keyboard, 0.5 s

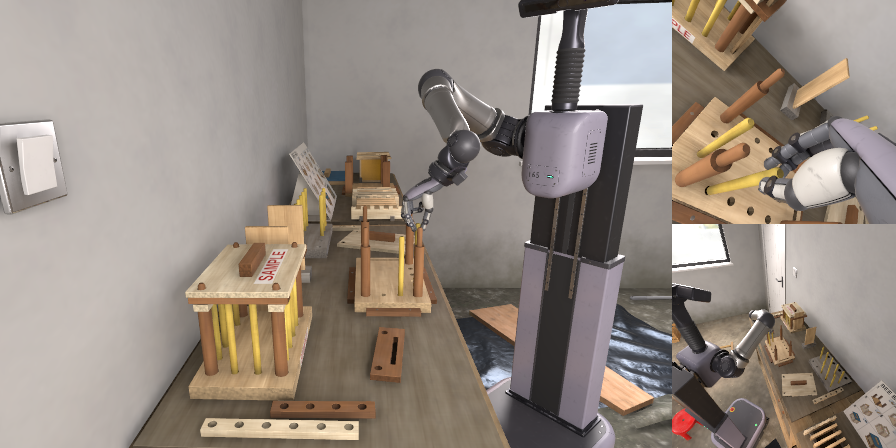R 182 289 955, 4 100 -1, -95 4 31, 6, tips 13 29 105, 20 47 106, 5 48 105, -8 34 53. Base. Camera 483, -1 28 96, 100 2 0

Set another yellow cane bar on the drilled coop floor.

> f17 x6
